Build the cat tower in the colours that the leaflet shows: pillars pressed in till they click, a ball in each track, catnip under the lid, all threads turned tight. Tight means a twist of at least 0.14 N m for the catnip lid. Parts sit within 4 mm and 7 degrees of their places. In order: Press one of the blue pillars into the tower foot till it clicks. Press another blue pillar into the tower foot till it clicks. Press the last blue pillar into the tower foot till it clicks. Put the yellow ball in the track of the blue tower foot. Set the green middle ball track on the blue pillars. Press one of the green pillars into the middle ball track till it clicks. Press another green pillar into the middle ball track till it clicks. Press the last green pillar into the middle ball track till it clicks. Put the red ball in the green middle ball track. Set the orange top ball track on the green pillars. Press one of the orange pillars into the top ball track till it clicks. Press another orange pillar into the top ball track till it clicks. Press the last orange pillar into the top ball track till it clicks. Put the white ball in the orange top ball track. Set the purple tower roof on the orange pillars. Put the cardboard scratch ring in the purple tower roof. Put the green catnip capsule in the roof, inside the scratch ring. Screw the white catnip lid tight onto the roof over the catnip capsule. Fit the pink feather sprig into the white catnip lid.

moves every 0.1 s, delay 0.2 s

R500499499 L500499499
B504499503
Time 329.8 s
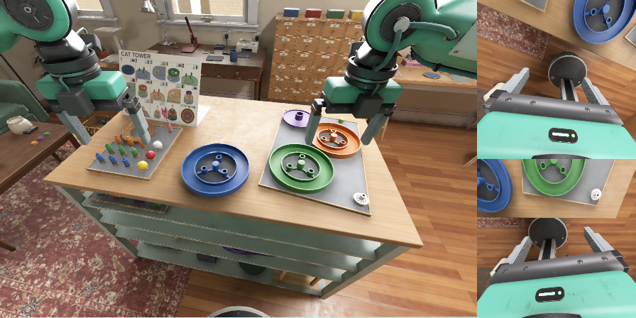C546 R554569331500600499600500499110e638526294 L440563326501600499600499499110e358523284

B515496509
B529493518
B541490525
B547489529
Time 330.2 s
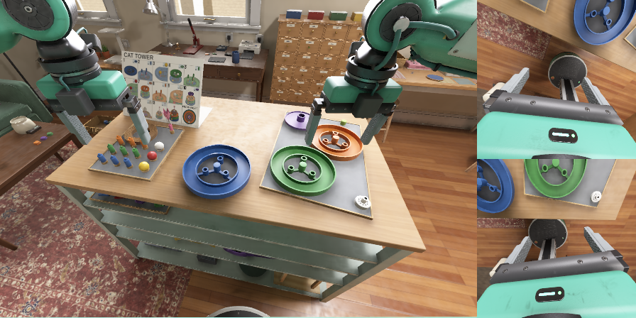C545 R554568332501600500600499499110e638526294 L440563326501600500600499499110e359523286

B546490528
B539492524
B526494517
B511497508
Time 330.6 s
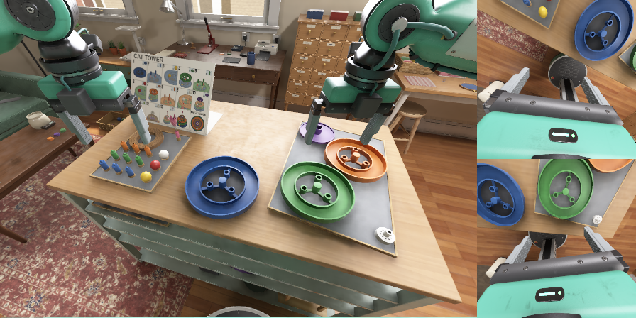C546 R553569331500600499600500499110e637526289 L440564326500600499600500499110e358523282

hold
hold
hold
hold
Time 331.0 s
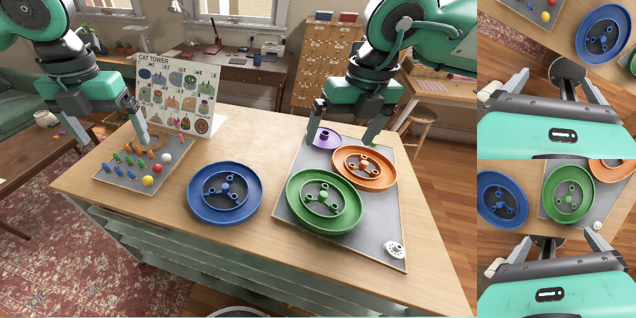C546 R554568330501600499600499499110e638526294 L440563325501600499600499499110e358523284

hold
hold
hold
hold
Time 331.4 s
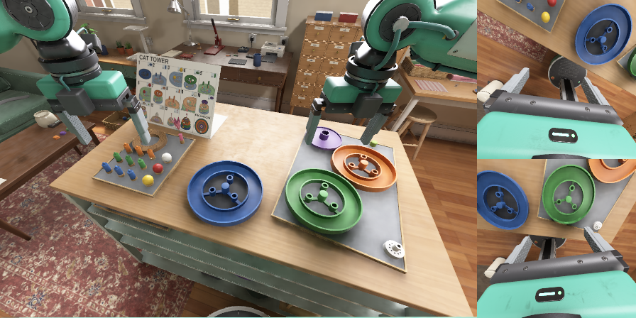C546 R554569331500600499600500499110e638526293 L440563326501600499600499499110e358523284

hold
hold
R505511502500502500500 L491505506500499500500
R510523504500505500500 L481510513500498500500
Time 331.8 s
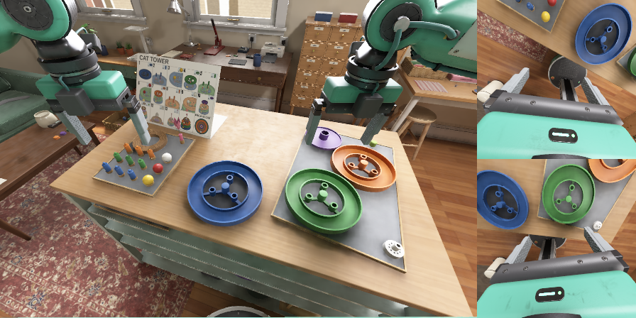C546 R554569331500600499600500499110e638526294 L440563326501600499600499499110e358523284

R514535507500508500500 L470517520500497500500
R516543509500511500460 L463521525500495500500
R518548510500513500460e511521494 L460524527500494501500
R518550509501514500460e511521493 L460525528501494501460
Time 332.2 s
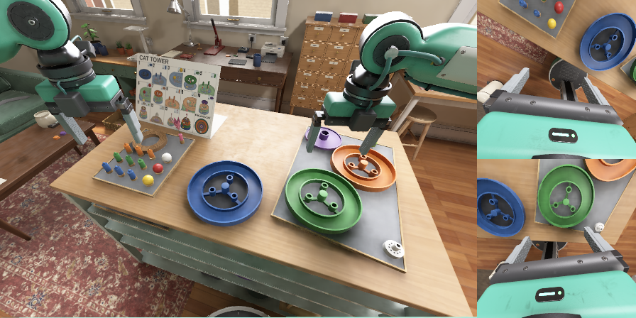C546 R558580334500600499600499491106e640531293 L431569332501600499600499502110e355527282

R517550508501514500468e508519495 L461526527501494501460
R515550508501514500500 L461526527501493500460
R513548508501513501500 L461527527500493500463e496510497
R511547506500512501500 L461528527500493501500
